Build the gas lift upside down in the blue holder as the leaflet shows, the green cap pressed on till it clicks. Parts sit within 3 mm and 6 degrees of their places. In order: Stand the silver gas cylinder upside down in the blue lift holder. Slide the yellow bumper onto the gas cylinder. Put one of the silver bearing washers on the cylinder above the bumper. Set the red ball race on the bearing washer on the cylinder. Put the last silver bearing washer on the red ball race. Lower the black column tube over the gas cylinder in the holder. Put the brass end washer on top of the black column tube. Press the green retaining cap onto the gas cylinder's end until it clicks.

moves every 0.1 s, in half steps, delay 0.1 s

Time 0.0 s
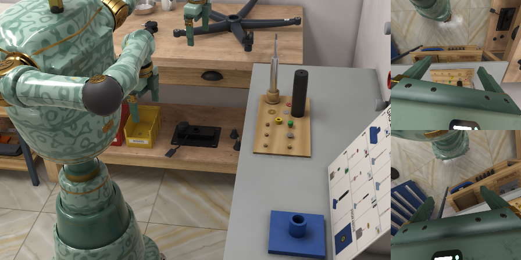C536 R456718571500600501542499591110e441658499 L495697647499600499541501591110e465658711

hold
B501499500
B504497501
B507493503
B511489504
R500500497 B515486505
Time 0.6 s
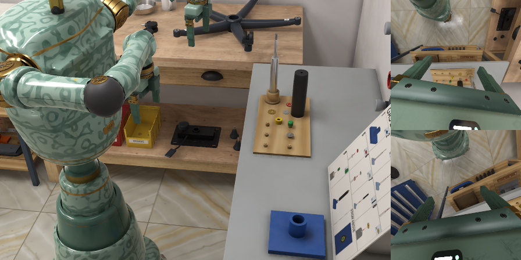C536 R457718568500600501541500591110e443658496 L496697644499600499541501591110e466658708

L500498497 B518484507
B520481508
B523478508
B526476509
B528474510
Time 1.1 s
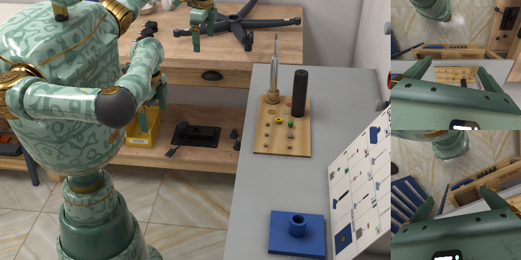C536 R464718555500600501538500592110e452658483 L500697633499600499538501593110e469658695

B529473511
B530472511
B531471511
B531471511
B531471511
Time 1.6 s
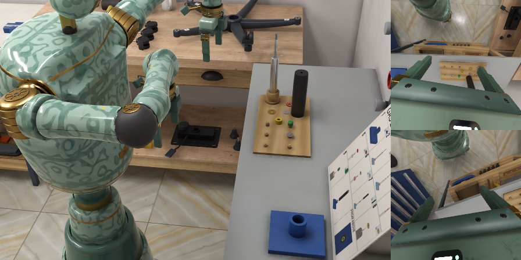C536 R475718537500600501534499594110e466658464 L508697616499600499534501594110e473658678

B530472511
B529473511
B527475510
B526476509
B523478508
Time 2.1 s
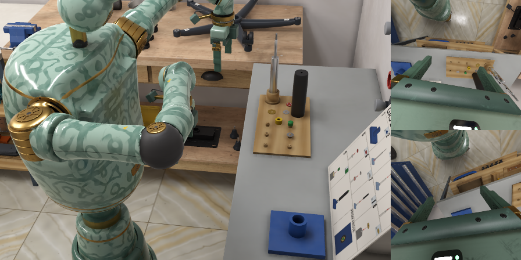C536 R486718521500600501531499595110e480658448 L515697601499600499530501595110e479658662

B521481508
B518484507
B514486505
B510489504
B507493503
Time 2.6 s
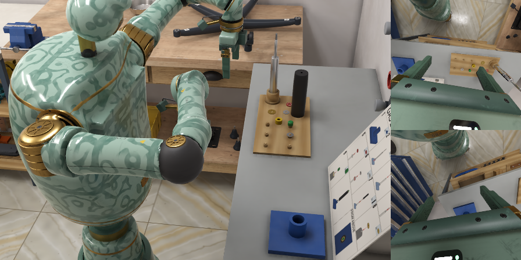C536 R492718512500600501529499596110e488658439 L520697593499600499528501596110e482658652

B504497501
hold
hold
hold
hold
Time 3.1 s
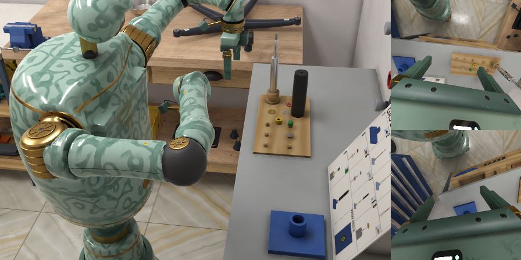C536 R493718511500600501528499596110e488658438 L520697592499600499528501596110e482658651

hold
hold
hold
hold
R498498496 L500498503
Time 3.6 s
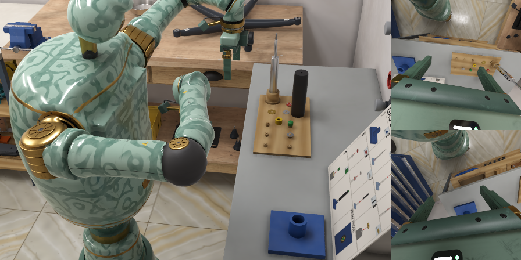C536 R493718511500600501528499596110e488658438 L520697592499600499528501596110e482658651

R494488485 L510498516
R490478471 L522498536
R487468456 L531498554
R483462445 L539496566500500500483
R479456434 L546494577501498498500
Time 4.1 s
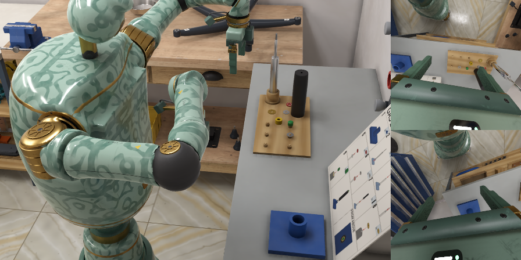C536 R490712502500600501528499596110e483654428 L527697603499600499528502596094e480663653

R477450427 L549494585501498498479
R477448424 L551494589
R477448424 L551494589503500500480
R477450427 L551496589
R478452430 L553496587503498500483
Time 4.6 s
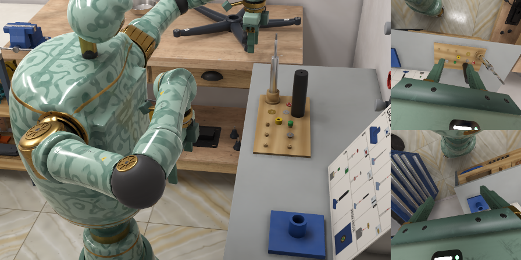C536 R484698481500600501528499596110e467646410 L541696626499600499527502596053e479665653

R481456438 L553498587
R484462448 L551498589
R487472459 L551500589e527484486
R491480470 L551502583
R494488485 L546506574
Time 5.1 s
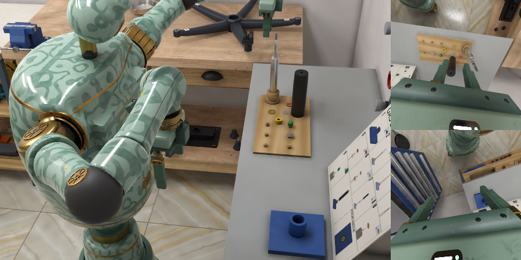C536 R480689469500600501528499596110e454643401 L554696648499600499526502596036e484660650

R498496496 L539504563
L532506549
L523504535
L512502517
L503500505
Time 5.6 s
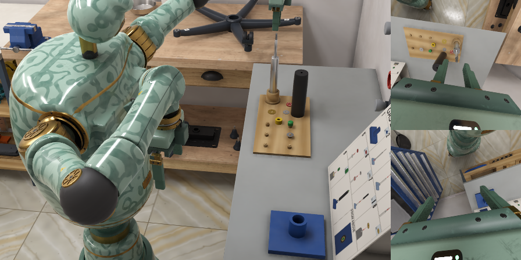C536 R480688468500600501528499596110e452643400 L563697661499600499526501596036e495656643

hold
L500498500
L500500500
L500510500501498498500
L500522500
L500530500
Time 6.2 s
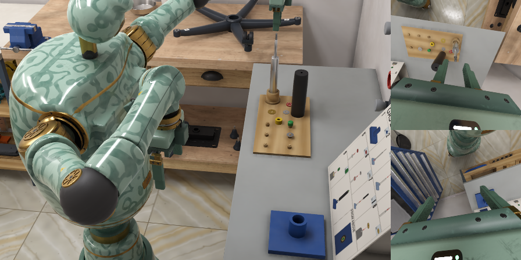C536 R480688468500600501528499596110e452643400 L563699662500600500525500597036e494657644

L500536500
L500542500
L500546500
L500546500
L500542500
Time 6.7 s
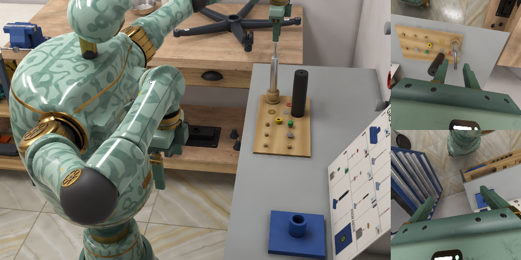C536 R480688468500600501528499596110e452643400 L564710662500600500525500597036e493661645

L500536500
L498530499
L498524499
L500516500
L499508502
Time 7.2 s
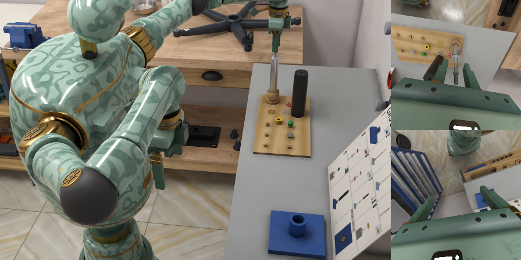C536 R480688468500600501528499596110e452643400 L564719661500600500525500597036e493663646

hold
hold
L500498500500500500464
hold
hold
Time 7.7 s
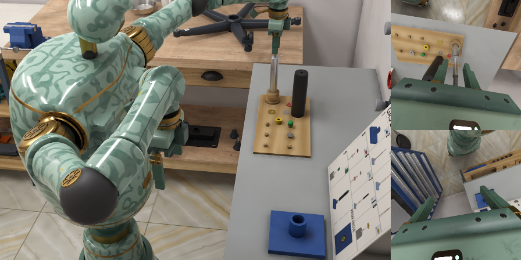C536 R480688468500600501528499596110e452643400 L564720662500600500525500597015e493664646

hold
L500496500
L500486500
L500472500
L498458499
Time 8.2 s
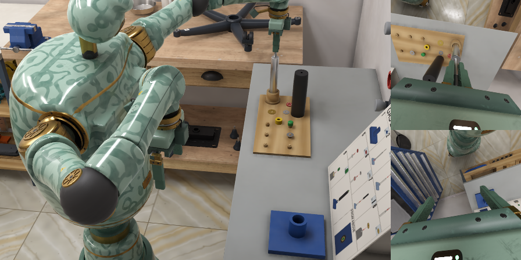C536 R480688468500600501528499596110e452643400 L564718662500600500525500597010e493663646

L498452499e500482497
L498450499e500482497
L499458502e498484496
L500476500
hold
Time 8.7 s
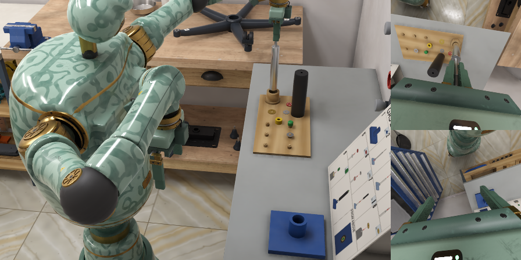C536 R480688468500600501528499596110e452643401 L564708662500600500525500597010e494659645

L498496499
hold
L498494496
L498490477
L498486455
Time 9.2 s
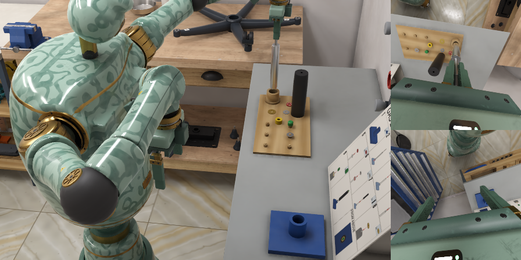C536 R480688468500600501528499596110e452643401 L564707660500600500525500597010e493659645

L499480435
L499478419
L498476405
L497476397
L497478394
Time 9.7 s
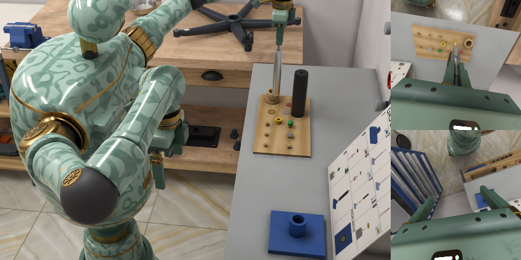C536 R480688468500600501528499596110e452643401 L563702637500600501525499597010e492658645

L498478392498500499500
L499482391
L499484391e527468473
L498488392
L498488392
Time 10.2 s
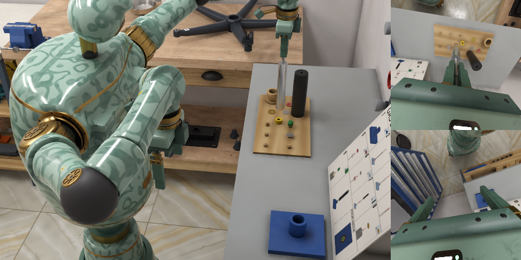C536 R480688468500600501528499596110e452643401 L563698608500600500525500597010e498651640

L498492392
L498492392
L497494391
L498494389
L498496392
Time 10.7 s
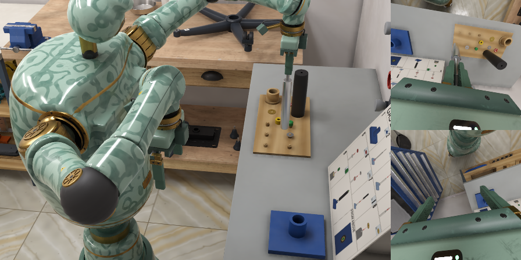C536 R480688468500600501528499596110e452643401 L562698581500600500525500597010e506646630

L498496392
L498496392e534476427
L497498391e531476422
L498498392
L498500392500500497500
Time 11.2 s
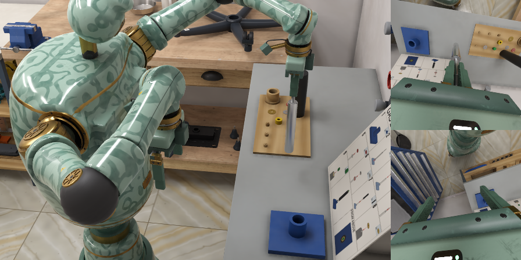C536 R480688468500600501528499596110e452643401 L561698549500600500525500597010e517639606

L498502392
L497502394
L497504394
L498506392
L498506392
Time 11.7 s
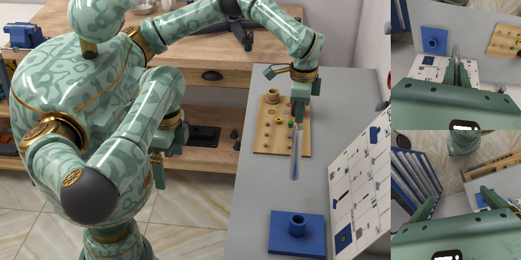C536 R480688468500600501528499596110e452643401 L561700523500600501525499597010e522639586

L497506397
L498506408
L498506421e496534417
L498504439e497536435
L499504457e496530455
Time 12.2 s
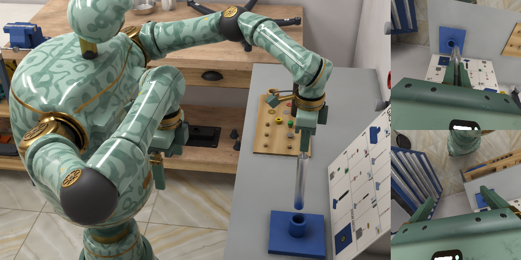C536 R480688467500600501528499596110e452643401 L560702496500600501525499597010e521647557

L499500479
R499498502
hold
hold
hold
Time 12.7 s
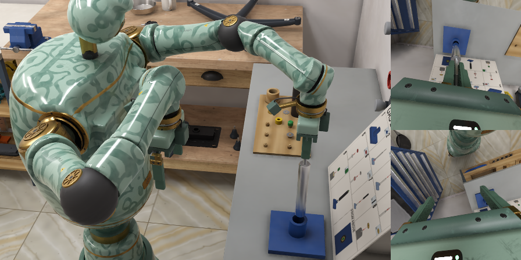C536 R480688468500600501528499596110e452643401 L560703494501600500525500597010e521649554

hold
L497510500
L496520499500502503500
L496522499
L498516499
L499518502
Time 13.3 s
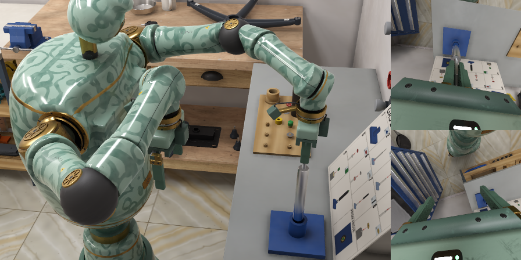C536 R480688468500600501528499596110e452643401 L560707493499600500526500597010e521651554

L497524503
L499530502
L500530500
L497530500
L497526500
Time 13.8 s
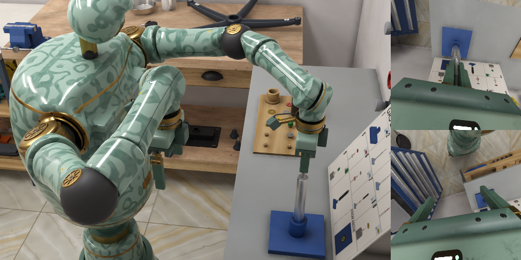C536 R480688468500600501528499596110e452643401 L560716493499600500526500597010e523656555

L497518500
L499510502
hold
hold
hold
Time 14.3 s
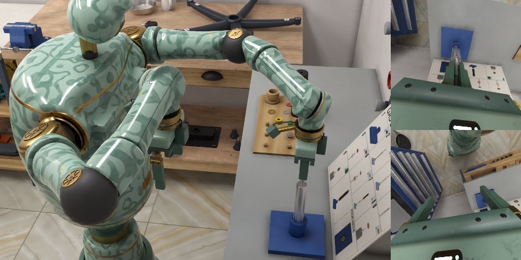C536 R480688468500600501528499596110e452643401 L560720493499600500526500597010e523658555

L497502500500500500524
hold
hold
hold
L500486500
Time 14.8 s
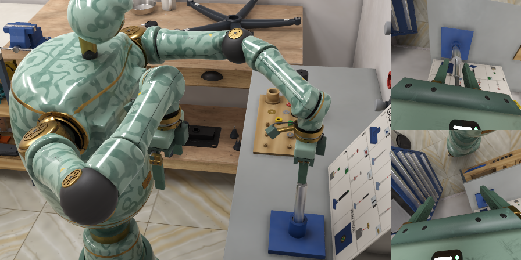C536 R480688468500600501528499596110e452643401 L559720493499600500526500597034e523658555

L500464500
L485458506
L458474517
L439502533e509466562
L434534549500502500500
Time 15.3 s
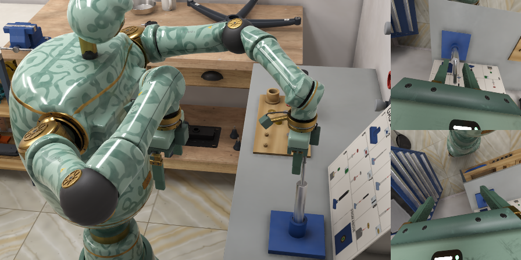C536 R480688468500600501528499596110e452643400 L552714497500600500526500597034e524651563

L444552565
L463556583
L484550595500498503503
L499542602
L510536604502498501500
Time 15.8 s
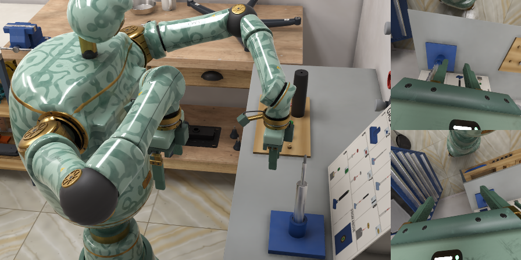C536 R480688468500600501528499596110e452643400 L544727520500600500526500597037e526653587

L519532603
L521530603500498500500
L521528603500496500500
L519530603502496501503
L517532602
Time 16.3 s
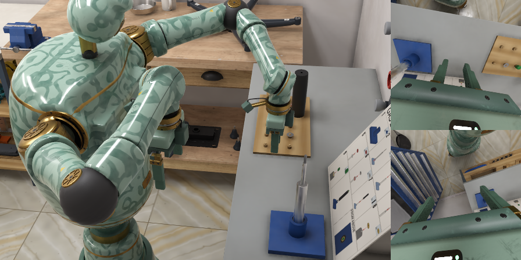C536 R480688468500600501528499596110e452643400 L550736548499600500523500597040e522660611

L514536602500498500500
L513538601
L513538601501498498500
L513538601503496500500
L514538600
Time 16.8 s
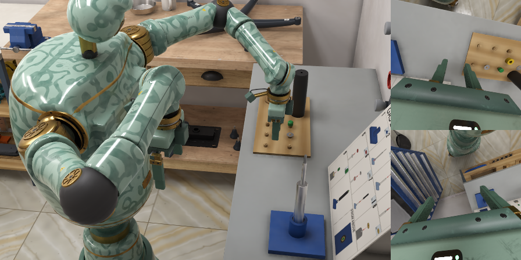C536 R480688468500600501528499596110e452643400 L554745573500600500522500598040e514666626

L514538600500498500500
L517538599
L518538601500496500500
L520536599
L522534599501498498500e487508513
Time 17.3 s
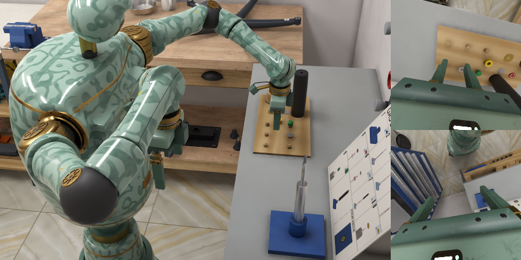C536 R480688468500600501528499596110e452643400 L559757603499600499519501598040e503673638

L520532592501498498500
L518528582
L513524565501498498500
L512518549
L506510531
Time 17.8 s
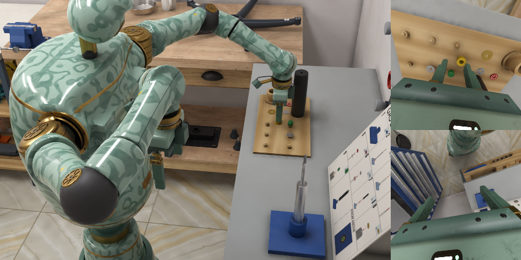C536 R480688468500600501528499596110e452643401 L564765623500600500517500598040e502676638

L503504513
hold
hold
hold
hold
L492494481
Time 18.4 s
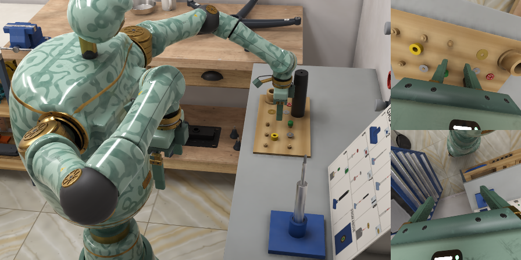C536 R480688468500600501528499596110e452643401 L565766625500600500517500598040e502676638

L489490460
L485488443
L481492432
L480498429
L481502435499500502500
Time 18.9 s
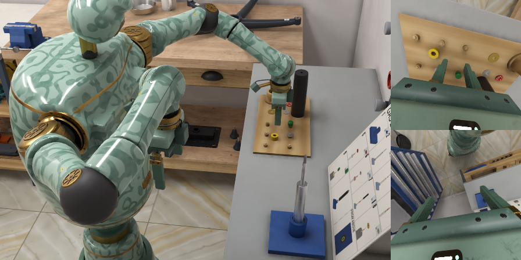C536 R480688468500600501528499596110e452643401 L561764613500600500517500598040e502675638

L485506449
L489508463e513496487
L494506479
hold
hold
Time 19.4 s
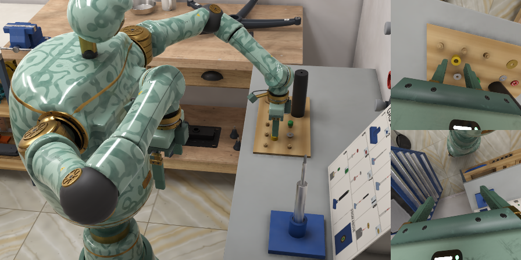C536 R480688468500600501528499596110e452643401 L558765601500600500517500598040e505674636

hold
hold
L499512502
L497524503
L497524503
L499518502
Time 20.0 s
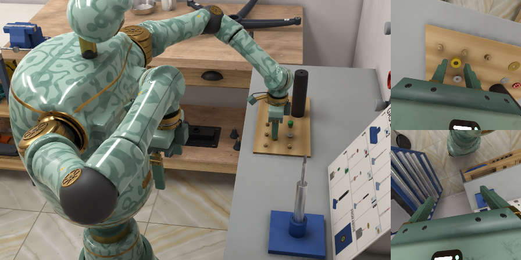C536 R480688468500600501528499596110e452643400 L557769602500600500517500598040e506676635

L498510499
hold
hold
L499500502501500498460
hold
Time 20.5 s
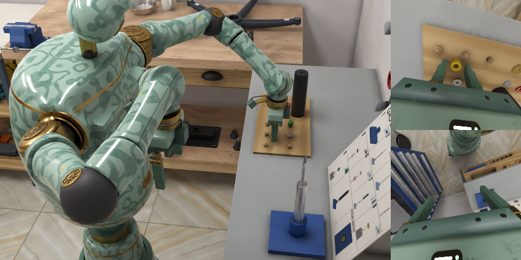C536 R480688468500600501528499596110e452643400 L557771601500600500517500598040e506677634

hold
hold
L500496500
L500488500
L498480499
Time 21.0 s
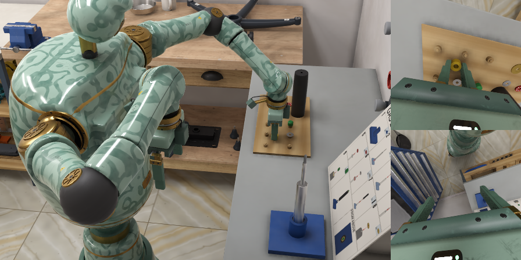C536 R480688468500600501528499596110e452643400 L557770602500600500517500598024e506676635

L498476499
L500476500
L500484500
hold
L500498500
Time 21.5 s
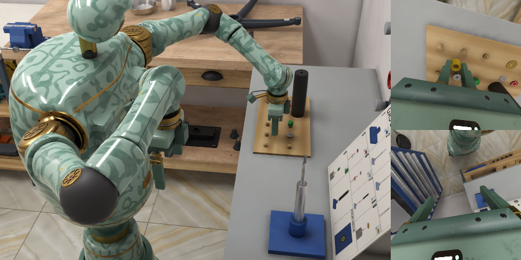C536 R480688468500600501528499596110e452643401 L557765601500600500517500598024e505674636

hold
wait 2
L500484484
L500468466
L499454450
L501444439
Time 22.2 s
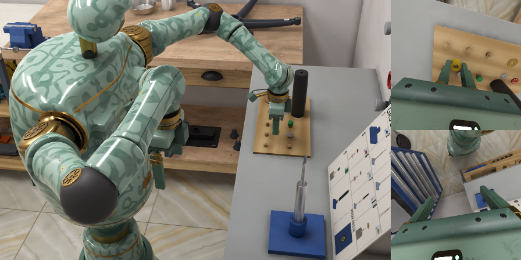C536 R480688468500600501528499596110e452643401 L557759595500600500517500598024e506672635

L502436432
L501432426
L501430420e529464464
L502430419e530462460
L501434418e531462453
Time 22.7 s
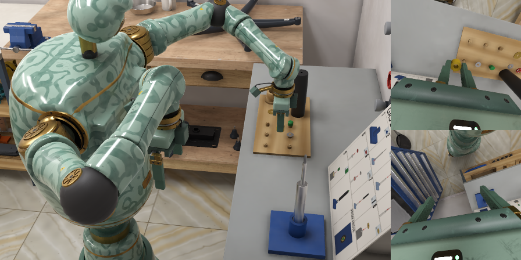C536 R480688468500600501528499596110e452643401 L558743577500600500517499598024e511666629

L502438416
L502440413
L500444412
L504442410
L501444410
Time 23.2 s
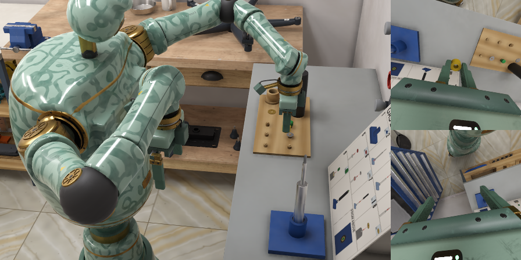C536 R480688468500600501528499596110e452643401 L558725551500600501517499598024e521654610

L501444410500498497500
L501444410
L500444412
L500444412
L503444412
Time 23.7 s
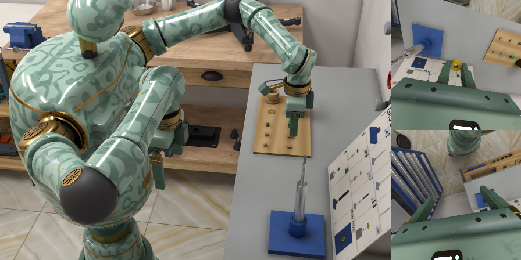C536 R480688468500600501528499596110e452643401 L559709526501600501517499599024e524646589

L501446410
L501448410
L502450413
L500458422
L499466432e485508420
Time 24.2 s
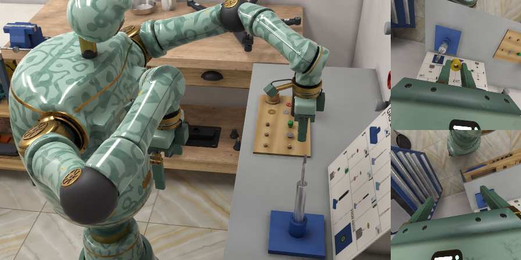C536 R480688468500600501528499596110e452643401 L559696502500600501517499599024e521642564

L499474448e488518439
L499482463e492516450
L501490480e494510472
hold
hold
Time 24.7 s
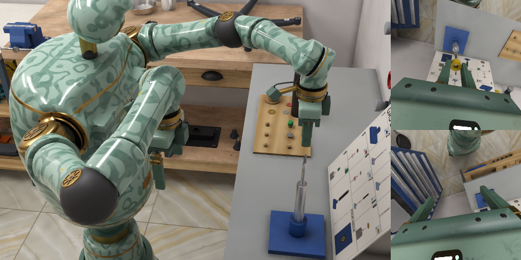C536 R480688468500600501528499596110e452643401 L559692493501600501517499599024e519645553

L499498502500500500500
L499498502
L499502502
L502512501
L503524503
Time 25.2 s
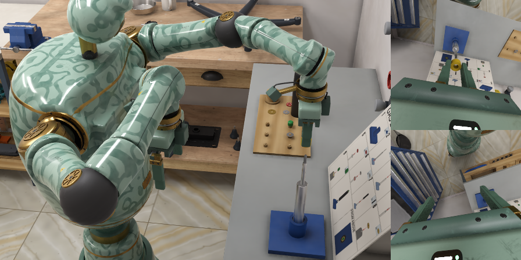C536 R480688468500600501528499596110e452643401 L559693494501600501517499599024e519646553

L503532503
L502532504
L500522503
L499516502
L498516499
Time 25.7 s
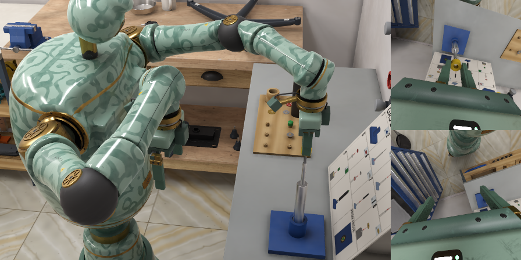C536 R480688468500600501528499596110e452643401 L560700494501600501517499599024e521649555

L500516500
L500518500
L499520502
L499524502
L499526502
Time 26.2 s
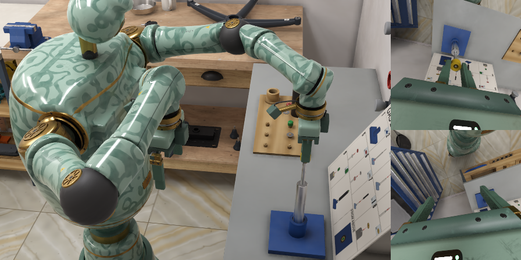C536 R480688468500600501528499596110e452643401 L560706494501600501517499599024e522652555

L500532500
L500538500
L500542500
L499542502
L499540502
